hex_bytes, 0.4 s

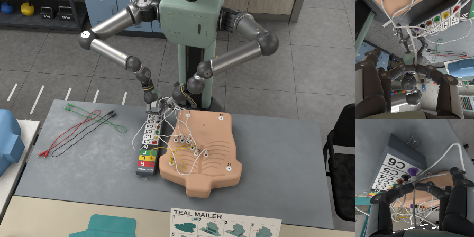R -126 1497 1134, 31 85 -42, 82 -1 58, 1, tips 0 -11 129, 23 80 144, 0 8 131, -23 78 145. L -59 1322 1094, -49 80 36, -64 -5 -76, 0, tips 0 10 129, 23 -78 145, 0 -4 132, -23 -78 145. Base. Camera 1571, -2 81 59, 100 2 0

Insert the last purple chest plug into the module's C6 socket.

79F7EA7928157D67FFFF18008008008007F18058008008008008008007FC7FD800800800800FFF800800800800800800800800800800800800800800800
